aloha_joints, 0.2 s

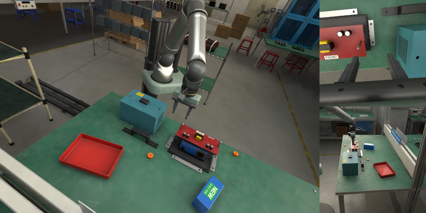R joints -1 23 -18 104 8 55 27, 516 -119 194, -1 0 -100, -74 -67 1, 55. Torso joints 511. Base. Camera 949 -491 662, -67 39 -63, 37 91 17
[-0.010, 0.402, -0.315, 1.814, 0.145, 0.953, 0.471, 0.50, 0.511, 0.000, 0.000, 0.000]

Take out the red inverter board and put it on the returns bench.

[-0.074, 0.495, -0.326, 1.682, 0.180, 0.995, 0.524, 0.50, 0.511, 0.000, 0.000, 0.000]
